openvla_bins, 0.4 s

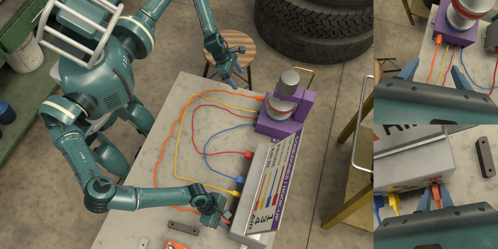R 140 348 1175, 52 59 62, -38 81 -45, 24. L 215 -194 1385, 54 57 62, -34 82 -46, 80. Base. Camera 1260, -4 -50 -86

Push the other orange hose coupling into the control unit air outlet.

134 130 126 127 129 128 0 128 128 128 128 128 128 185 128 128 128
